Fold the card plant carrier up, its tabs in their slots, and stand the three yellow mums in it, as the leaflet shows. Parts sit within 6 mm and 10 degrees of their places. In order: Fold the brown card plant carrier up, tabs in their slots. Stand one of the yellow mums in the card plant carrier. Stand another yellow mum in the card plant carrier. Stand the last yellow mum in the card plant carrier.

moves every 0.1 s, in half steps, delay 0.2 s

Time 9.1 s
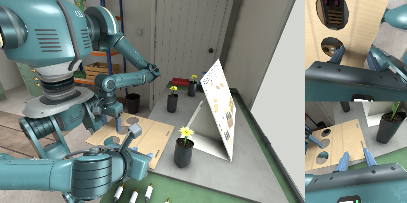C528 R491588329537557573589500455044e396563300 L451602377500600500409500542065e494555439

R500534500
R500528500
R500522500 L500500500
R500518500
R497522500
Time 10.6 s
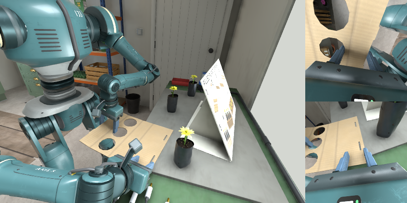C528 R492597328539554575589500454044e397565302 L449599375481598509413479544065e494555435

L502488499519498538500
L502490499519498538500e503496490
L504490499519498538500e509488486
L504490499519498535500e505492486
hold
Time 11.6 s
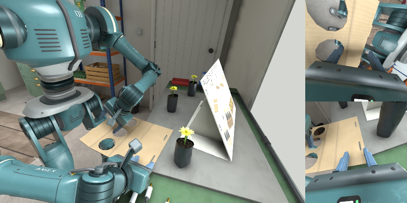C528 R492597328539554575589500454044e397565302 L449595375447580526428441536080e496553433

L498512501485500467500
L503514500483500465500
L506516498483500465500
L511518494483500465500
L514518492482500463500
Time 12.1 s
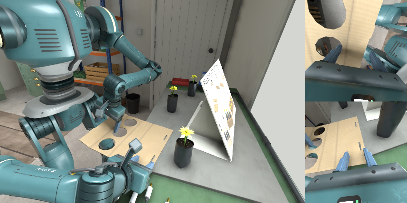C528 R492597328539554575589500454044e397565302 L448597375474596512414472543084e497552435

L516516491485500467500
L516508491490500480500
L516498491497500492500
L517484492
L515474493500502500496
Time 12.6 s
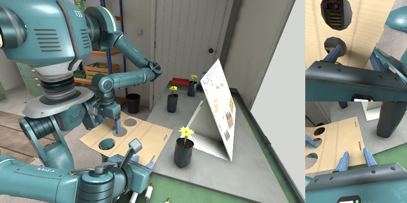C528 R492597328539554575589500454044e397565302 L451600374500600500410500544084e497551433

L517472492
L520474490500500500484
L517476489
L516480491499498498477
L510492493
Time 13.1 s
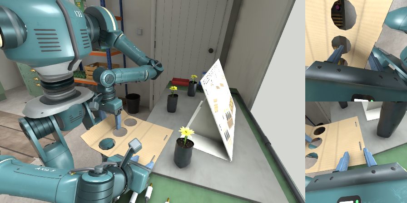C528 R492597329539554575589500454044e397565302 L453594373499600500411499545068e499549432

L506500495499498498460
L504504495500500500460
L505504494500500500460
L508504494500498500467
hold
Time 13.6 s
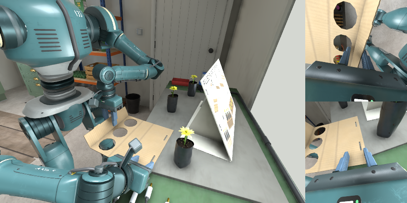C528 R492597329539554575589500454044e397565302 L453592373500600500411500545028e499548431

hold
hold
hold
hold
hold
L505504496508500514500
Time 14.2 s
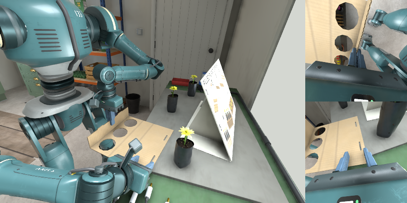C528 R492597328539554575589500454044e397565302 L454592372500600500410500544002e499548431

L508506494513500527500
L510506493518500534500
L510502493517500532500
L510486493516500531500
L512466493513500527500
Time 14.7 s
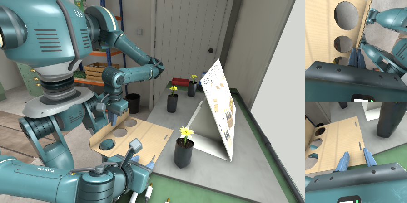C528 R492597328539554575589500454044e397565302 L455592372482598509412480543002e500547432

L519452488511500524500e517470487
L526446485511500522500e525456483
L534448482509500518500e528446481
L543452477507498515500e524448482
L551458474506498511500e524444482
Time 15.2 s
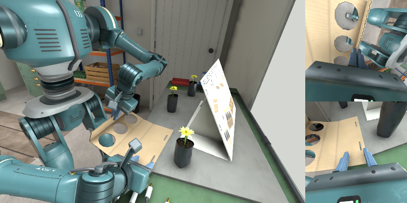C528 R492597329539554575589500454044e397565302 L459580370459589521421454540002e504540429

L555464470502498506500e519450483
L551472471496498491500
L545474476489498478500
L543472477e512462496
L551470474498498497500e512452489
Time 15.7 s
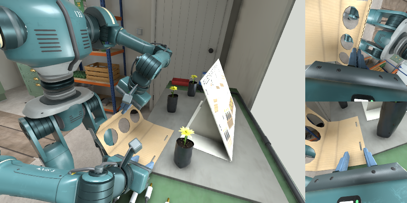C528 R492597329539554575589500454044e397565302 L469571365456587522423450539002e508530426

L557472472503498508500e508452481
L558476471506498511500e505456476
L559482472506496511500e502458473
L561484471504496509500e499460468
L565486470e496468468
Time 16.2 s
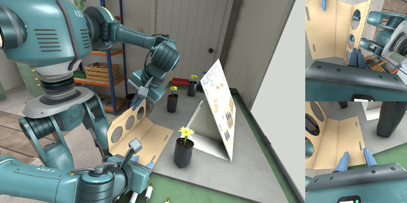C528 R492597328539554575589500454044e397565302 L480564359454585524424448539002e510520422

L565490470e493478468
L567498472e492474466
L557502476e492470473
L513498497496498491500e506480508
L466492521493498485500e520486553
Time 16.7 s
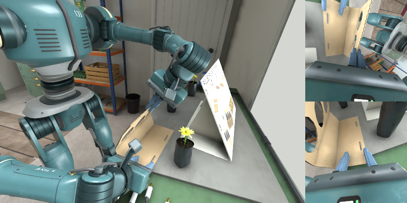C528 R492597328539554575589500454044e397565302 L494561352450583525426444538002e508512412

L434494535493498485500
L426502539493498488500
L428514537494498489500
L433522534494498489532
L456518521
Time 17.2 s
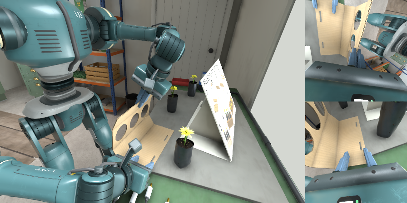C528 R492597328539554575589500454044e397566302 L482560358460590520420456540002e511508420

L483508508
hold
hold
hold
L502498499499500498509
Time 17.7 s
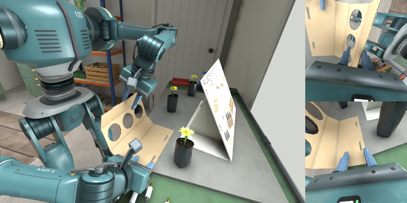C528 R492597328539554575589500454044e397566302 L474562362464591518418459540034e513509425

L503472498496500491500
L501446502491500482518
L487446515490500477500
L468462534491500479523
L452478549491500482500
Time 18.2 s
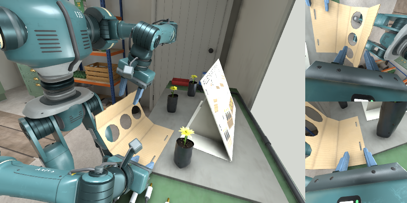C528 R492597328539554575589500454044e397566302 L474555363472595513415469542056e513505426

L446486554492500483526
L447500556493500485500
L452516552493500488527
L458530550493500488500e499492506
L461534545496500488500e501498494
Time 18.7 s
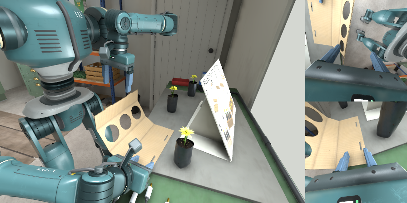C528 R492597328539554575589500454044e397566302 L461551377489599506411487544096e514497432

L478524527497500492500
L492510509
hold
hold
hold
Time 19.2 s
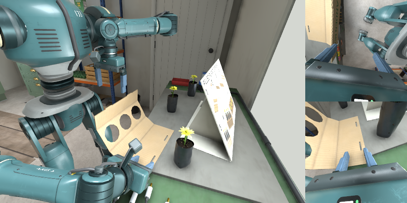C528 R492597328539554575589500454044e397565302 L454556385496600502410495544110e514497432

hold
hold
L506502495
L506504495
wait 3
L506526498500502500500
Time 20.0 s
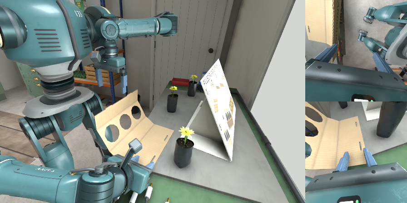C528 R492597328539554575589500454044e397565302 L455557384495600502410495544110e514497432

L510548497
L516554495501502502500
L523542490
L535522483
L547504476
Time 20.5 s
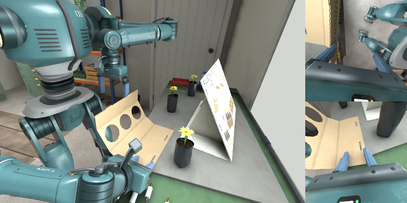C528 R492597328539554575589500454044e397565302 L457565384495600502411495545110e514502433

L557496472
L555496473
L553496474
L553498474
L552504476
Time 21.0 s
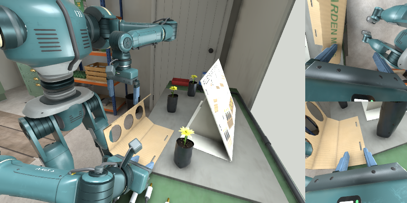C528 R492597328539554575589500454044e397565302 L469565377496600502411495545110e514503437

R494530499 L549512478
R494510499e497504502 L547518479503500500500e500500497
R492490493492500503492e491498492 L545520480
R488476458494500502500e489486476 L543520480
R483466422494500502483e489474463 L539522482
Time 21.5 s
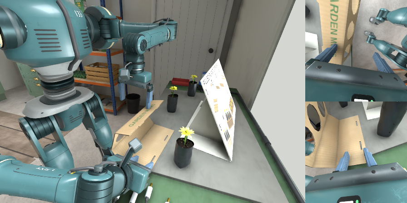C528 R491597328538556574589500454044e397565302 L480567371496600502411495546110e514503438

R477458417494500502500 L538524484
R481446439494500502483 L536526485
R487426477494502505500 L532528489
R492412509492502506485 L527532489
R497420535489500506500 L521536491
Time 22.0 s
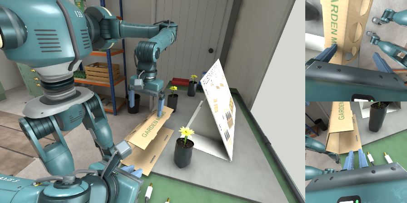C528 R486585313537560571589500454011e394560294 L490572366496600502411495546110e514505436

R502438549491500504500 L518538491
R507464568491500504500 L518538491
R509484574491500504500e523508517 L517534492
R507496552 L510522497
hold
